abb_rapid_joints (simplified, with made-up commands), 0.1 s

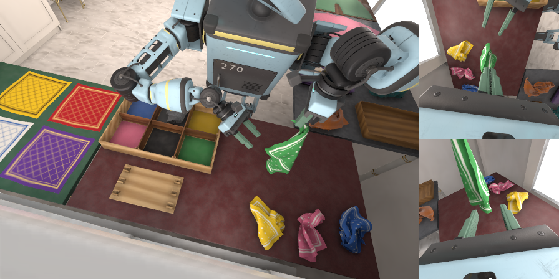R joints 90 32 -80 128 38 -43 40, 410 79 234, 34 84 -42, 92 -38 -1, 49. L joints 146 40 -95 106 120 -98 147, 419 171 390, 0 -1 -100, -98 19 -1, 2. Torso joints 447. Base. Camera 785 -43 793, -51 -4 -86, -22 97 9
T_ROB_R: MoveAbsJ [89.9,31.5,-80.1,128.5,38.0,-43.0,40.1], v10, fine, tool0;
T_ROB_R: g_MoveTo 49.3;
T_ROB_L: MoveAbsJ [145.8,39.7,-94.8,106.1,119.9,-98.5,146.7], v10, fine, tool0;
T_ROB_L: g_MoveTo 1.9;
Set_torso [447.1];
Set_base [0.0,0.0,0.0];

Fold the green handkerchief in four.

T_ROB_R: MoveAbsJ [89.9,30.8,-79.9,128.5,37.6,-44.0,40.8], v40, fine, tool0;
T_ROB_L: MoveAbsJ [146.3,39.7,-95.4,106.1,120.1,-98.1,151.6], v30, fine, tool0;
T_ROB_L: g_MoveTo 0.6;
Set_base [0.1,0.0,0.0];
